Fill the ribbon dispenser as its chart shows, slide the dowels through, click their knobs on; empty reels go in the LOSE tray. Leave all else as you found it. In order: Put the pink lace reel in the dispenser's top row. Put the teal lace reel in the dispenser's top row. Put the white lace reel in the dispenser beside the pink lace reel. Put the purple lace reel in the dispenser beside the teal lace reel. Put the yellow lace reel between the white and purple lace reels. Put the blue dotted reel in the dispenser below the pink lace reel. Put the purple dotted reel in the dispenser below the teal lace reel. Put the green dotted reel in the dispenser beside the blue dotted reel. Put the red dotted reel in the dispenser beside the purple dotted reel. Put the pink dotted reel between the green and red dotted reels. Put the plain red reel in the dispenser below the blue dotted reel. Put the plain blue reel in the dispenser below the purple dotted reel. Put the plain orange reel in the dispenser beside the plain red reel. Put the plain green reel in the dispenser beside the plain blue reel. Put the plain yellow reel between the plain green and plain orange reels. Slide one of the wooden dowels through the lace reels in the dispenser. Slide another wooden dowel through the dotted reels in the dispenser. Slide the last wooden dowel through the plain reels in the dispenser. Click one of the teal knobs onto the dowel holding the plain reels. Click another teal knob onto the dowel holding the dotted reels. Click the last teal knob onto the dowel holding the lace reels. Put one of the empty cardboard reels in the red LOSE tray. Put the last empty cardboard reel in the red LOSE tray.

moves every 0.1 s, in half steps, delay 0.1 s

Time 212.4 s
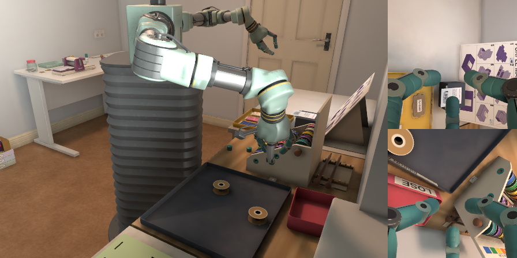C523 R553598442518591538529458586037t500473647i523513647m477514647e474529426 L599558653570571513569429513033t500525646i521488647m478488647e519522704

R376428395474470507500
R376428395472470508500
R378426397471472506500
R378428397472472508500e426486506
R378428397474472507500e431490510
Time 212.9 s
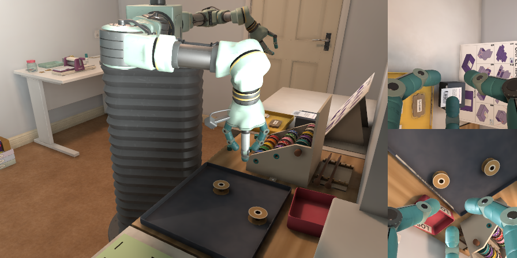C523 R529584420508597523512476596036t500474647i523513647m477513647e456523426 L599558653570571513569429513033t500525646i521488647m478488647e519522704

R378428397474472507500e438492510
R382432401474474507500e441496511
R392438409475476506500
R414450429482480504500
R436464450486486504500
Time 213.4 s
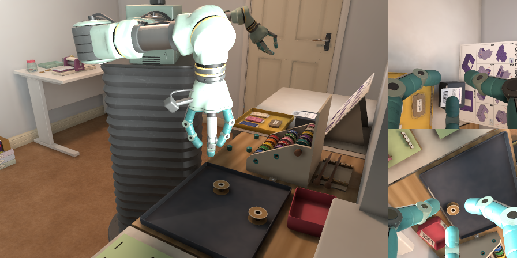C523 R506571399502600506494494600036t500474647i523513647m477513647e443521428 L599558653570571513569429513033t500525646i521488647m478488647e519522704

R464478473
R481488488
hold
R496496500
hold
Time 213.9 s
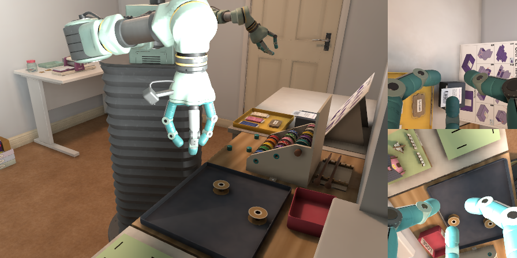C523 R498567392500600500488500599036t500474647i523513647m477513647e439521429 L599558653570571513569429513033t500525646i521488647m478488647e519522704

hold
B500500502
B500500509
B501500520
B501500532
B501500541
